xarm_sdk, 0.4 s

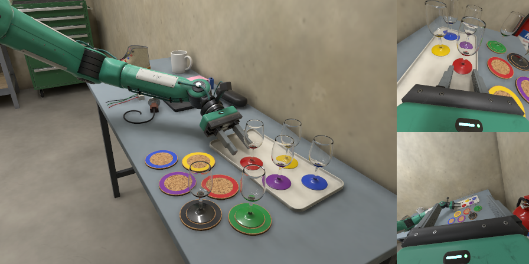R 516 -15 392, 46 89 -7, 86 -46 -23, 110. L 618 575 34, 81 -38 -44, -43 -90 0, 44. Camera 866 -92 468, -43 76 -48, 87 49 -1
right.set_servo_cartesian([516.2, -14.7, 391.7, -107.5, -76.1, -10.1])
right.set_gripper_position(850)
left.set_servo_cartesian([618.5, 575.1, 33.9, 179.6, -63.7, -24.8])
left.set_gripper_position(339)

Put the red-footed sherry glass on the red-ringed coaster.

right.set_servo_cartesian([516.9, -14.5, 391.3, -107.2, -76.1, -10.4])
left.set_servo_cartesian([657.5, 557.5, 32.2, 179.7, -63.7, -24.9])
